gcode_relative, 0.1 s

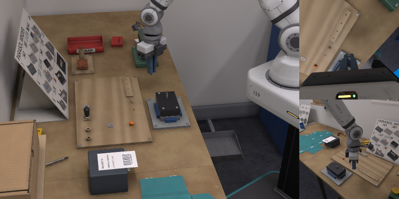R 343 -407 105, 0 0 -100, -98 -18 0, 8. Base. Camera 1316 889 1020, -50 -67 -54, -80 60 0

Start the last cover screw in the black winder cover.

G91 G1 X-3.8 Y21.5 Z-1.1 A0.0 B0.0 C0.0 S5.5
